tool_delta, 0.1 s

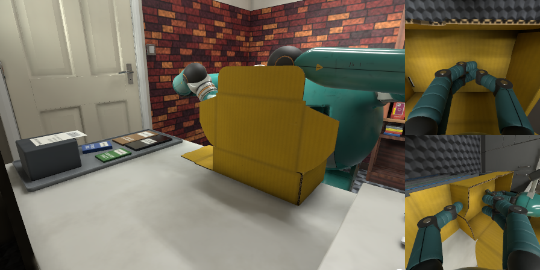R 93 186 577, 49 69 -53, 47 -73 -51, 35, tips 0 -27 146, 12 26 147, -12 25 146. L 165 235 458, 0 100 -1, 68 -1 -73, 0, tips 0 2 143, 12 0 144, -12 -1 144. Base. Camera 252, 0 30 96, 100 2 0

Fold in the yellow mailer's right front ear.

R500517518500499500499t500500500i500500500m500500500 L500501503500500500500t500483489i500514492m500513493 B500500500
